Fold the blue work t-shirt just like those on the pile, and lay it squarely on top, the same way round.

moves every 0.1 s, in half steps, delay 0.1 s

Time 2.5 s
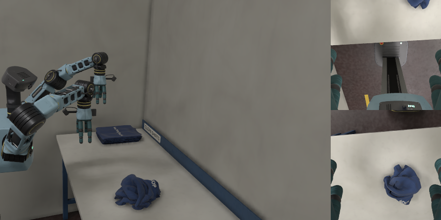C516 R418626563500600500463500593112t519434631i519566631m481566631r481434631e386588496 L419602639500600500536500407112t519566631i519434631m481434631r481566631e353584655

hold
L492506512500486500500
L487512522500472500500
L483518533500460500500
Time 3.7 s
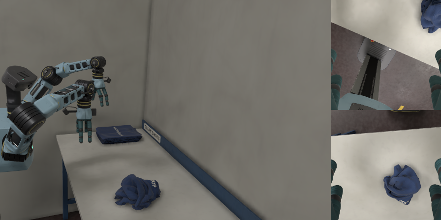C516 R418626563499600500463500593112t519434631i519566631m481566631r481434631e386588496 L414610651500600500578500438112t519566631i519434631m481434631r481566631e344581667

L481520533500454500500
L482522535500454500500e483508533
L482522535500454500500e484510534
L484522534500456500500e487514537
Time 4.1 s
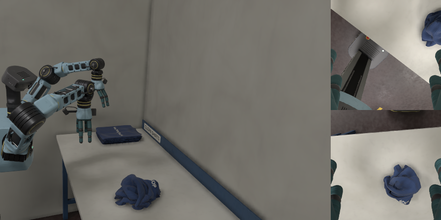C516 R418626563500600500463500593112t519434631i519566631m481566631r481434631e386588496 L411613656500600500592500460112t519566631i519434631m481434631r481566631e340581670

L484522534500456500500e488514535
L484520534500456500500e486514531
L481522533500454500500e486514531
L481522533500454500500e487516533
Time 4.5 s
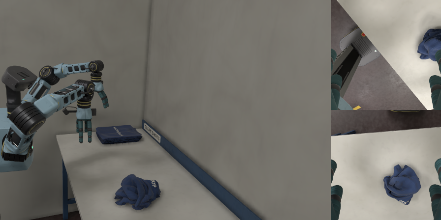C516 R418626563500600500463500593112t519434631i519566631m481566631r481434631e386588496 L409617662500600500599500484112t519566631i519434631m481434631r481566631e337583676

L481522533500454500500
L484522534500456500500
L484522534500456500500e486512525
L482520537501454502500e488516529
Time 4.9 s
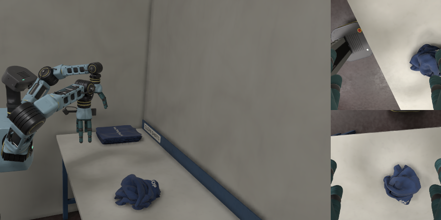C516 R418626563500600500463500593112t519434631i519566631m481566631r481434631e386588496 L406621667501600500600499509112t519566631i519434631m481434631r481566631e334585681

L481520540501452502500e486518529
L479520540500450500500e485520532
L478522543500450500500e483522533
L478520541500450500500e481520529
